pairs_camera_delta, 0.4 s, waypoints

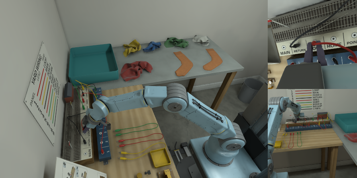R -253 213 881, -57 68 46, -23 -67 71, 10. Base. Camera 865, 0 -72 -69

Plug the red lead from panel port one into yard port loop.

position x=+1 y=+7 z=+7 grip=-10 | base forward=+0 left=+0 turn_left=+0.0
